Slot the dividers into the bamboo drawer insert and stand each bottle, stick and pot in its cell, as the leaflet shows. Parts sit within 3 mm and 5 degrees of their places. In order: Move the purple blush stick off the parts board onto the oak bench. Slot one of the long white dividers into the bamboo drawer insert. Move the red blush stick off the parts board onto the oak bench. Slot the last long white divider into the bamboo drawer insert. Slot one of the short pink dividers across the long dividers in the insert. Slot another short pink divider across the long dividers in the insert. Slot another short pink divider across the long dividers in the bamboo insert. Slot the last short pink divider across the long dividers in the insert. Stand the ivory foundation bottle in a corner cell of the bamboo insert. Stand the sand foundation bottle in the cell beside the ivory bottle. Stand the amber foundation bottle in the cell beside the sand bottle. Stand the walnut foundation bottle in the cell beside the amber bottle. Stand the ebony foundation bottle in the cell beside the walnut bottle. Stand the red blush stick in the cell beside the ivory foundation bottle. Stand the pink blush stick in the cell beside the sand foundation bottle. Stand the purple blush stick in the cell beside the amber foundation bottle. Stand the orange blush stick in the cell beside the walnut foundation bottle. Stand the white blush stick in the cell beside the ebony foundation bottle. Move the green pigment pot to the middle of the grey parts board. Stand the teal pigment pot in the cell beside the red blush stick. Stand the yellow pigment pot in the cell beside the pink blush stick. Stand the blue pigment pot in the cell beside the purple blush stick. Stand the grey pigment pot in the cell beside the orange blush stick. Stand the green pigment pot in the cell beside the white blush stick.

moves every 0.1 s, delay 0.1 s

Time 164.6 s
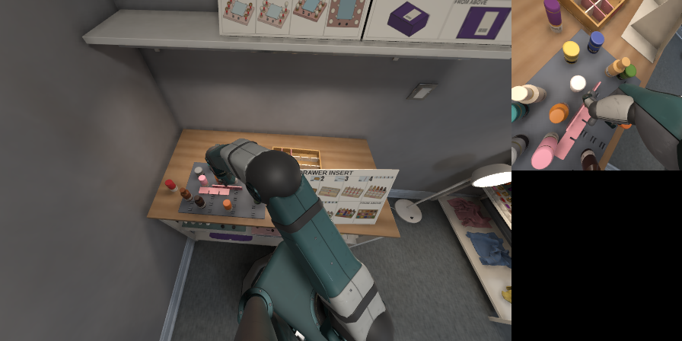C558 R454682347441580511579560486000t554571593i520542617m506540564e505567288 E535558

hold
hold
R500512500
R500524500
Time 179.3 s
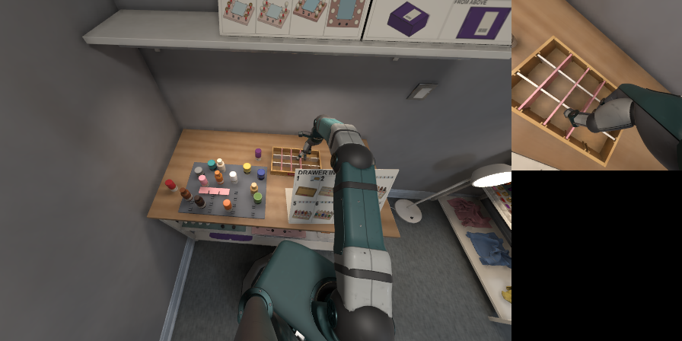C558 R566691388488581443516558580000t563528616i520542617m506540564e561593315 E535558

Rt497500501
Rt504500498
Rt504500498
Rt504500498
Rt503501498
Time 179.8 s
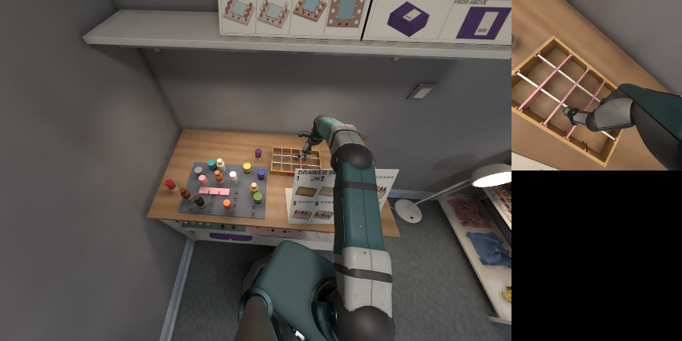C558 R566691388488581443516558580000t567529614i520542617m506540564e561593315 E535558

hold
hold
Rt501500500
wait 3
R500492500
R500484500
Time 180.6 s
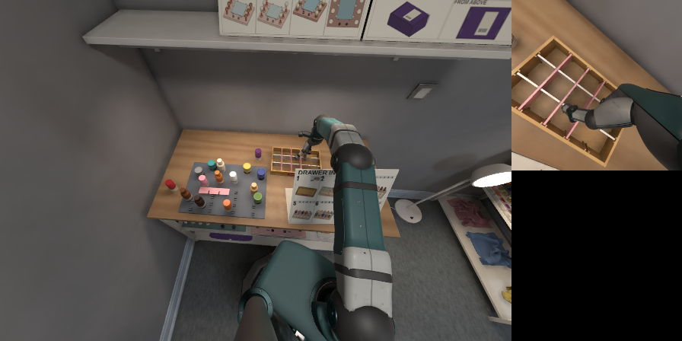C558 R566691388488581443516558580000t570529613i520542617m506540564e561593315 E535558

R500482499
R500484500
R500491500
hold
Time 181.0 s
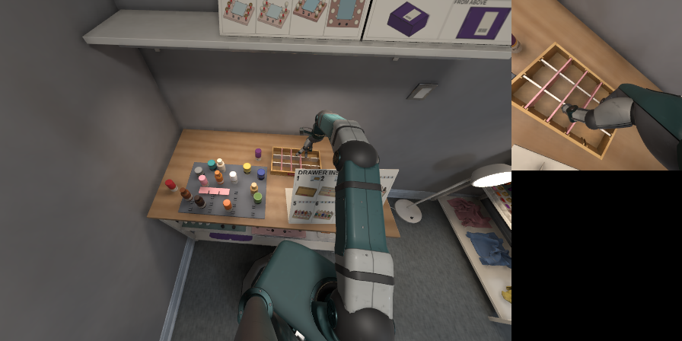C558 R566684388488581443516558580000t570529613i520542617m506540564e561589313 E535558

hold
hold
Rt501499499i500503502
Rt493489505i500517508m500501501
Rt474474512i499536511m500501505
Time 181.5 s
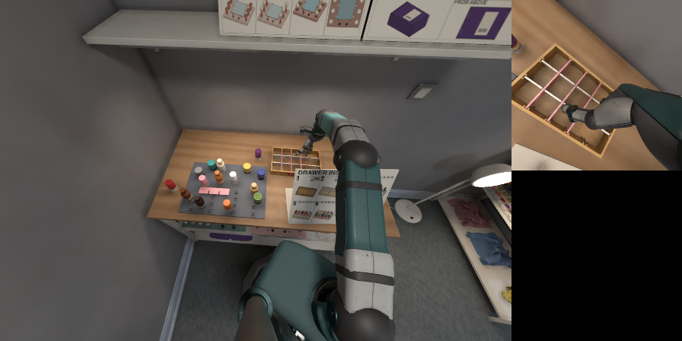C558 R566683388488581443516558580000t570529612i520544619m506540564e561588313 E535558

Rt457465511i497552505m500502507
Rt456470504i496545498m501501506
Rt470482499i496527495m500502505
Rt486492498m500502504
